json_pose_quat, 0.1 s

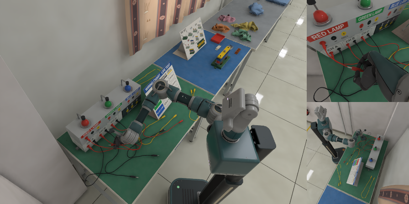R 626 -114 126, 47 35 -81, 11 -94 -34, 1, tips 17 34 106, 19 55 109, 7 45 63, -10 43 56, -22 42 51. Base. Camera 403 467 1249, 0 -65 -76, -100 -5 5
{"arm": {"position": [0.626, -0.114, 0.126], "rotation": [0.179, -0.952, -0.009, -0.248], "gripper": 0.001, "thumb": [0.017, 0.034, 0.106], "index": [0.019, 0.055, 0.109], "middle": [0.007, 0.045, 0.063], "ring": [-0.010, 0.043, 0.056], "little": [-0.022, 0.042, 0.051]}, "base": [0.000, 0.000, 0.000]}

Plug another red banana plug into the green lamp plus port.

{"arm": {"position": [0.628, -0.146, 0.128], "rotation": [0.190, -0.946, 0.070, -0.254], "gripper": 0.000, "thumb": [0.017, 0.039, 0.104], "index": [0.020, 0.048, 0.105], "middle": [0.007, 0.044, 0.063], "ring": [-0.011, 0.043, 0.056], "little": [-0.021, 0.041, 0.052]}}
